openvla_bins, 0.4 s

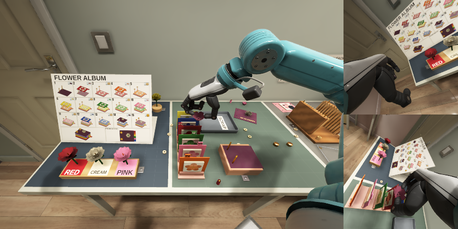R 88 8 402, 5 77 63, -91 -22 35, 18, tips 17 23 106, 17 69 108, 6 44 68. L -466 128 250, 0 77 64, 26 62 -74, 38, tips 15 -11 114, 15 -83 115, 6 -43 74. Base. Head -28 40. Camera 461, 0 -77 -64

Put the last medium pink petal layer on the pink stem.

55 151 112 128 115 118 44 128 128 128 128 128 128 128 128 128 128 128 128 128 128 128 100 128 128 128 128 128 128 128 128 128 128 128 128 128 128
